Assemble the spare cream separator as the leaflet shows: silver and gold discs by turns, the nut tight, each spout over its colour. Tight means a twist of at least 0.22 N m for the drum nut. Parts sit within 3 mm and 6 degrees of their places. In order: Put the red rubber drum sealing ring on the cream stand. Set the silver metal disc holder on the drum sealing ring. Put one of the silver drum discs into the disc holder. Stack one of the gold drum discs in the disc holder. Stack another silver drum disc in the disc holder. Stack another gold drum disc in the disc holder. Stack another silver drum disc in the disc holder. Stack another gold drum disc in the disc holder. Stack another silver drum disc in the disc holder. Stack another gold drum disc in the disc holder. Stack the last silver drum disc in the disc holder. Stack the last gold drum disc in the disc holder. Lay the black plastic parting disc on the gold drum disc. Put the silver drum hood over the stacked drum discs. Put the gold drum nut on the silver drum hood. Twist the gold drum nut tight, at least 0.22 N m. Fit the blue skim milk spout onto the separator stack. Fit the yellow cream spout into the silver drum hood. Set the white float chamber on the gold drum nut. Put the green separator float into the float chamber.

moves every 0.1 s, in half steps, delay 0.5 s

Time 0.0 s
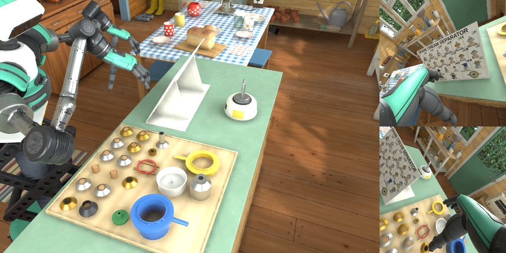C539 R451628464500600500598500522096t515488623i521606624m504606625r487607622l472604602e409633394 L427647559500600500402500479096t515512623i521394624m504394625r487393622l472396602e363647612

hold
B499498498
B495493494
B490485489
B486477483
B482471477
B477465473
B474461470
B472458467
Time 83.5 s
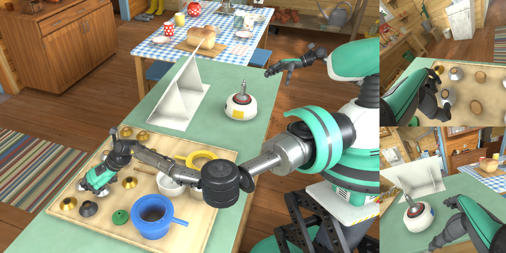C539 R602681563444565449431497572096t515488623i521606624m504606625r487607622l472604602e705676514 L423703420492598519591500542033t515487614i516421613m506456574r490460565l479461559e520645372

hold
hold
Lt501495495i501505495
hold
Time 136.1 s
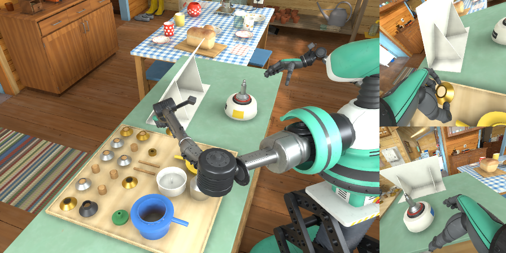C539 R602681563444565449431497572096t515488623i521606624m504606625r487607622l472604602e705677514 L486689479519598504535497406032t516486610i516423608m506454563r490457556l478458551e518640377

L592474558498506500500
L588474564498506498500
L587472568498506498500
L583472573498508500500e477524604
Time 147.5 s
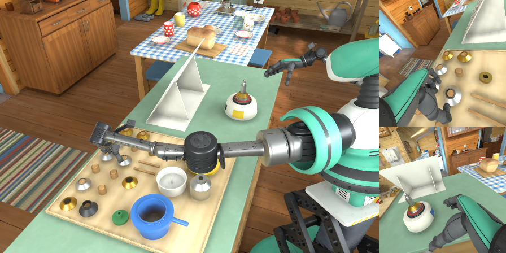C539 R603681563444565449431497572096t515488623i521606624m504606625r487607622l472604602e705677514 L433701456521598504542495410036t515488612i515418613m506457574r490460566l478461560e509649405

L502522502
L500510502
hold
hold
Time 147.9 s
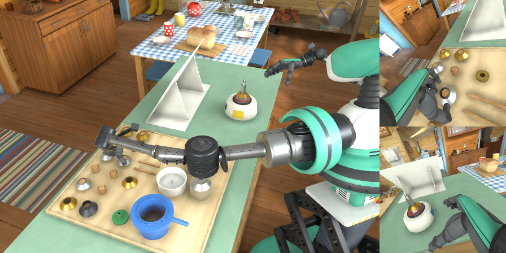C539 R603681563444565449431497572096t515488623i521606624m504606625r487607622l472604602e705677514 L436706457521598504542494410036t515488612i515418613m506457574r490460566l478461560e510650400

L500502498502500502500
L500502498504500502500t500499500
L500500500504500502500
L500500500
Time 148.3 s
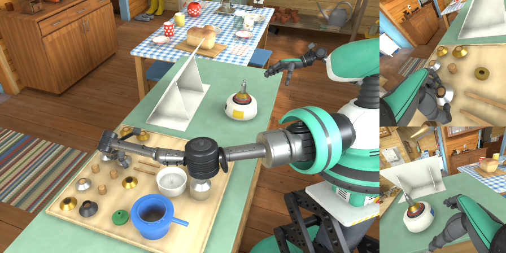C539 R603681563444565449431497572096t515488623i521606624m504606625r487607622l472604602e705677514 L437710457521598504542495410036t515489612i515418613m506457574r490460566l478461560e510650400

hold
hold
Li500502497
Li501505495
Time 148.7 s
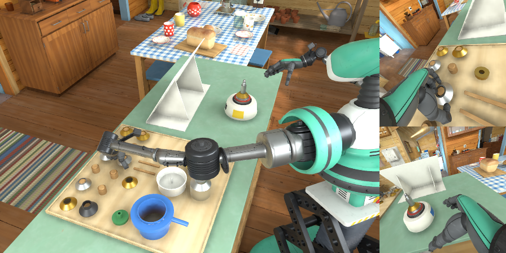C539 R603681563444565449431497572096t515488623i521606624m504606625r487607622l472604602e705677514 L437710457520598506542496409036t515488612i515418613m506456574r490460566l478461560e510650399

hold
Li501504498
Lt500498500i500501500
Lt500495499i500503500m500500499r500500499l501500499
Lt500491499i500505499m500500497r500500497l501500497
Li500506499
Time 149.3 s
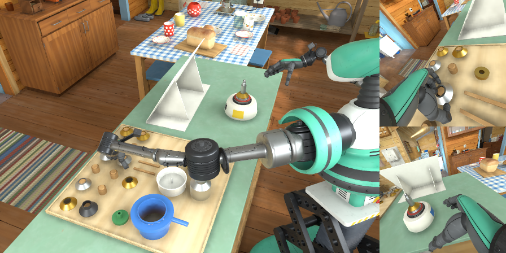C539 R603681563444565449431497572096t515488623i521606624m504606625r487607622l472604602e705677514 L437710457520598506542497409034t515488612i516421610m506456574r490460566l478461560e510650398

Li501506498m500500497r500500497l501500497
Lm500500497r500500497l500500498
Lm500500497l500500498
Lm500500497r500500497l500500498
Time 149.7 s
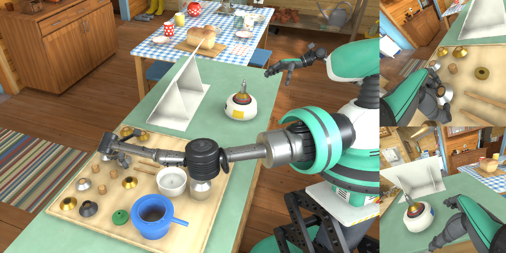C539 R603681563444565449431497572096t515488623i521606624m504606625r487607622l472604602e705677514 L437710457520598506542497409033t515488611i516422608m506456574r490460565l479461559e510650398

hold
Lm500500497r500499497l500499498
hold
Lm500500497l500499498
L502502500
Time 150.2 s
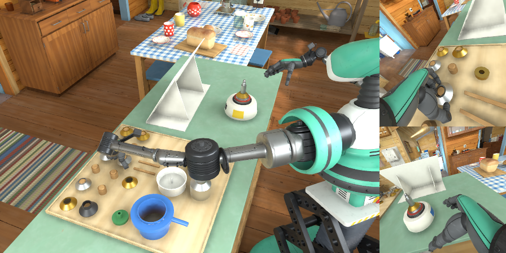C539 R603681563444565449431497572096t515488623i521606624m504606625r487607622l472604602e705677514 L437710457520598506542497409033t515487611i516422608m506456569r490460561l479460555e510650398

Lm500499498r499499499l500499498
L500502500
hold
Lt501493499r500498499
